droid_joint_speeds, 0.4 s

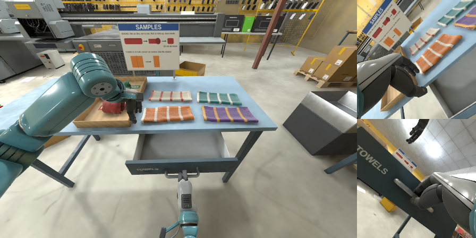R joints 23 18 -83 102 -81 -82 95, 416 -17 731, 82 1 -58, 58 0 82, 0, tips 15 41 123, 21 53 126, 6 52 125. L joints 80 35 -50 116 47 -105 58, 552 162 962, 0 0 -100, -100 -1 0, 46, tips 15 -16 125, 21 -77 125, 4 -77 125. Torso joints 200. Base. Head 0 42. Camera 200 0 1260, 74 0 -67, 0 -100 0

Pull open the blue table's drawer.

[-0.04, 0.01, -0.03, 0.03, -0.05, -0.03, -0.01, 1.00, 0.000, 0.000, 0.000, 0.000, 0.000, 0.000, 0.000, 0.000, 0.000, 0.00, 0.00, 0.00, 0.00, 0.00, 0.00, 0.00, 0.52, 0.000, 0.000, 0.000, 0.000, 0.000, 0.000, 0.000, 0.000, 0.000, 0.000, 0.000, 0.000, 0.000, 0.00, 0.00]
